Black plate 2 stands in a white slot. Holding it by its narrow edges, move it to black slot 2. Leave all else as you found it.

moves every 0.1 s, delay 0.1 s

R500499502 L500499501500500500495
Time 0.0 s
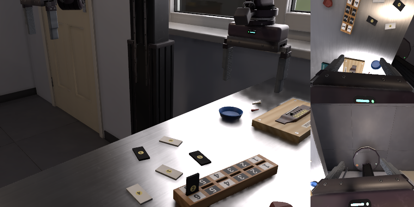C522 R424540470500600500426500567110e424518555 L554557413500600500426500567110e557418446

L497499498499498500500
L493499492498494500484
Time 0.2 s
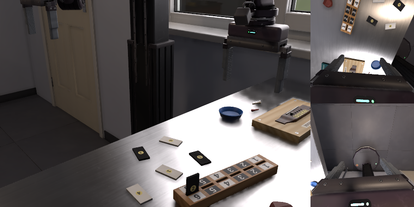C522 R424539470500600500426500567110e424518555 L554557413500600500426500567110e557418446

R500500501 L486499484497488500500
L481500476495483501477
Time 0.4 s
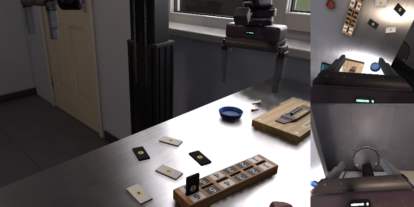C522 R424539471500600500426500567110e424518555 L552557410500600498421501562096e557419446

L476502469494479501500
L473503464493476500486
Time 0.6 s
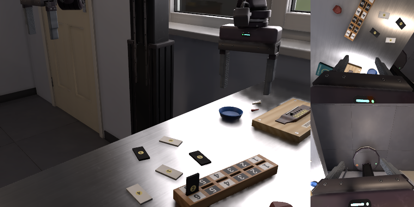C522 R424540470500600500426500567110e424518555 L548557403500600494413503550080e558421446

L471503461492475500500
L470504461492474501486
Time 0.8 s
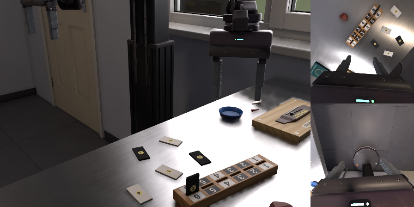C522 R424540470500600500426500567110e424518555 L542558394501599489405505532067e560427445

L471506461492474501500
L472507461492474500500
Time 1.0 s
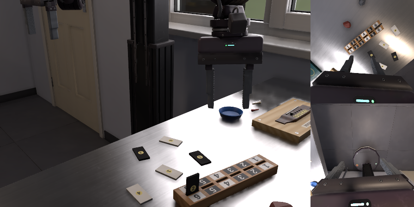C522 R424540470500600500426500567110e424518555 L535559385503599484401505512053e561436444

L472508462492474500500
L472510463492474500500
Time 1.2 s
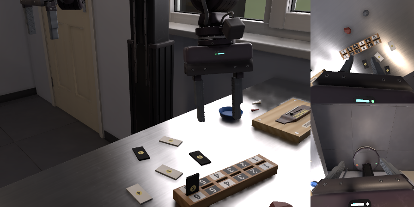C522 R424540470500600500426500567110e424518555 L529561376507598479400505492053e560449443

L474511467492476500500
L477512471493479501497
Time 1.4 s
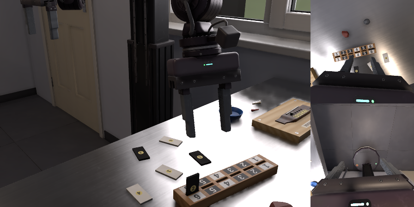C522 R424540470500600500426500567110e424518555 L522565366513596475405504468053e552468440

L482511477494483500500
L487509485495487500500
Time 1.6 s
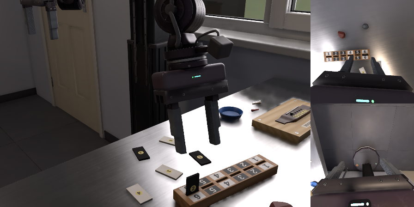C522 R424540470500600500426500567110e424518555 L519567361515595473410502457053e549472439

L492507491496491500500
L496504495498495500500
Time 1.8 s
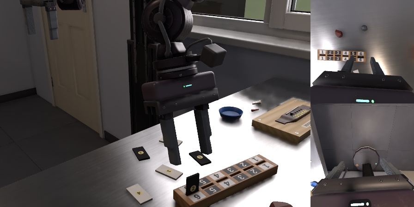C522 R424540470500600500426500567110e424518555 L516569358517594472414501449050e543476438

L499502498499498500500
L499500500499499500500
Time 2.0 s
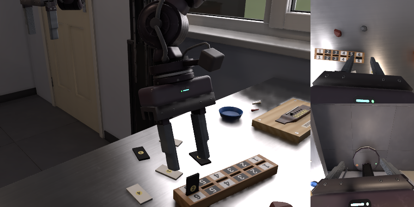C522 R424540470500600500426500567110e424518555 L515570357518594472416500446050e540478438

hold
hold
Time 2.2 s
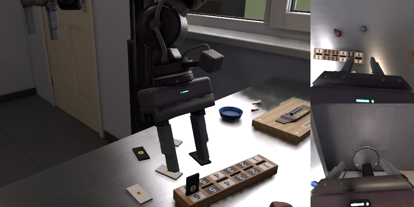C522 R424540470500600500426500567110e424518555 L515571357519594472416500446050e540478438

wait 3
L501497502
L501497503
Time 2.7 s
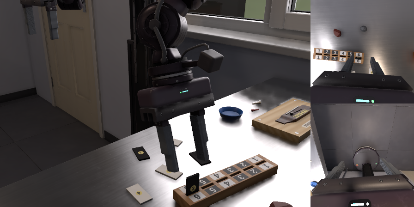C522 R424540470500600500426500567110e424518555 L515571357518594472416500446050e540478438

hold
hold
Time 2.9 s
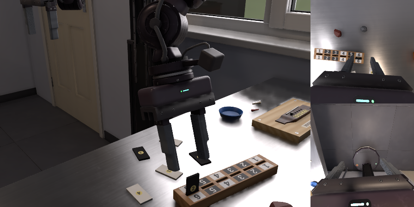C522 R424540470500600500426500567110e424518555 L516570357519594471416500446050e541478438

hold
L503501505
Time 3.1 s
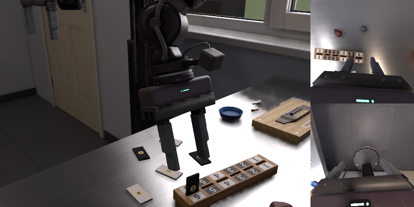C522 R424540470500600500426500567110e424518555 L516570357519594471416500446050e541478438

L506505509500501500497
L506512508
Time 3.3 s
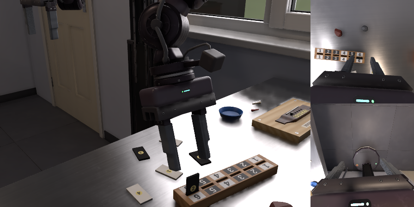C522 R424540470500600500426500567110e424518555 L517571358519594472416500446050e541478438

L504517506
L501519504
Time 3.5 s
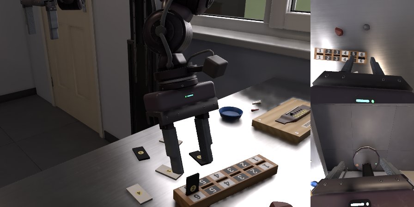C522 R424540470500600500426500567110e424518555 L518574359518594472415500447050e542478439

L500517503
L500513502
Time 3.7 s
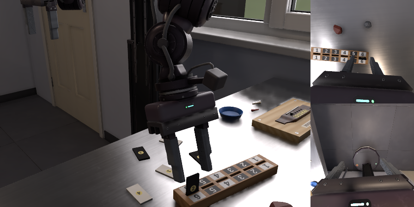C522 R424540470500600500426500567110e424518555 L518580360518594472415500447047e540481439

L500509502499501500497
L500505502
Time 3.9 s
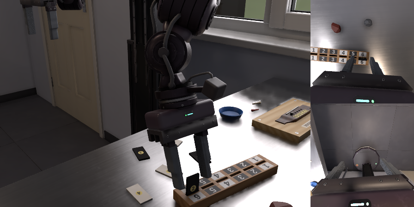C522 R424540470500600500426500567110e424518555 L518582360518594471415500447044e540482439

L501502502500500500500
L500500501
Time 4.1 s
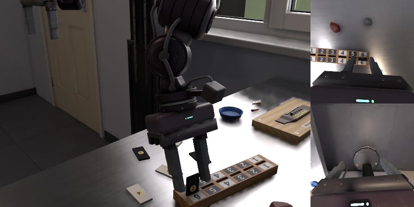C522 R424540470500600500426500567110e424518555 L518583360518594471415500448044e540483440

hold
hold
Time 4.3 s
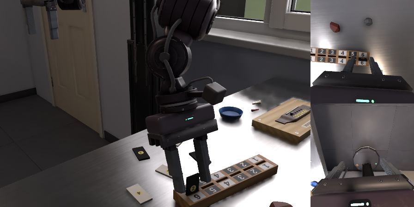C522 R424540470500600500426500567110e424518555 L518583360518594471415500447044e539483440

L500498502500500500469
hold
hold
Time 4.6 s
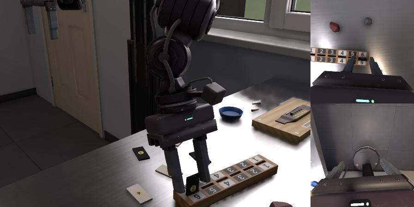C522 R424540470500600500426500567110e424518555 L518583360518594471415500447044e539483439

hold
hold
